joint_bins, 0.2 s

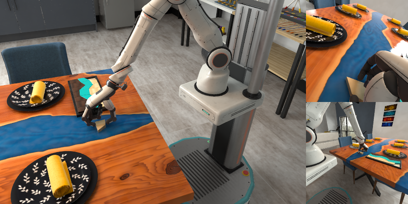R joints 27 29 122 -63 -22 73, 607 -157 12, 8 24 -97, 96 -28 1, 27, tips 24 33 155, 24 101 157, 9 62 106, -14 58 93, -30 56 85. Torso joints 504. Base. Camera 897 762 798, -44 -69 -57, -84 54 0

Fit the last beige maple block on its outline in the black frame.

128 128 128 127 127 129 51 128 128 128 128 128 128 128 128 128 128 128 128 128 128 128 128 128 128 128
